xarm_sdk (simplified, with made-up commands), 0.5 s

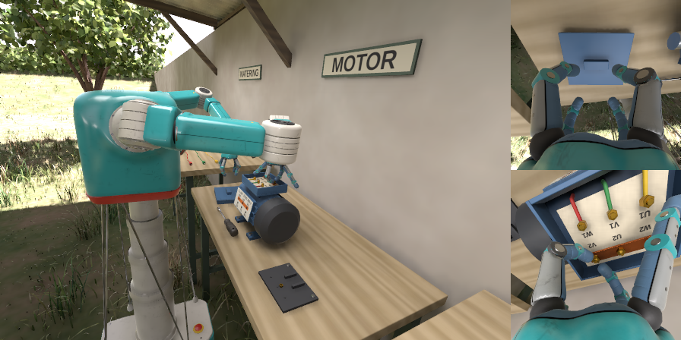R 465 -125 964, 0 0 -100, 88 48 0, 15, tips 0 -14 111, 95 0 110, 0 14 111, -96 0 108. L 383 214 895, 1 0 -100, 63 -78 1, 64, tips 0 38 123, 38 0 123, 0 -39 123, -38 0 123. Base. Camera 81 -885 1291, 35 88 -32, 93 -36 5
right.set_servo_cartesian([465.0, -125.3, 964.3, 179.9, -0.2, 118.6])
right.set_gripper_position(99)
right.move_thumb(0.0, -14.1, 111.3)
right.move_index(95.0, 0.0, 109.7)
right.move_middle(0.0, 13.9, 111.1)
right.move_ring(-96.3, 0.0, 108.5)
left.set_servo_cartesian([382.9, 213.7, 895.3, 179.5, -0.3, 38.9])
left.set_gripper_position(429)
left.move_thumb(0.0, 38.5, 123.4)
left.move_index(38.3, 0.0, 123.2)
left.move_middle(0.0, -38.5, 123.2)
left.move_ring(-38.3, 0.0, 123.1)
base.move(0.0, 0.0, 0.0)

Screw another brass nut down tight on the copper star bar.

right.set_servo_cartesian([464.6, -125.9, 961.4, 180.0, -0.3, 141.4])
right.set_gripper_position(91)
right.move_thumb(0.0, -12.2, 111.4)
right.move_index(96.7, 0.0, 108.1)
right.move_middle(0.0, 11.9, 111.1)
right.move_ring(-96.5, 0.0, 108.9)
left.set_servo_cartesian([382.8, 213.8, 895.4, 179.5, -0.3, 39.0])
left.move_thumb(0.0, 38.3, 123.6)
left.move_index(38.9, 0.0, 123.5)
left.move_middle(0.0, -38.9, 123.6)
left.move_ring(-38.9, 0.0, 123.5)
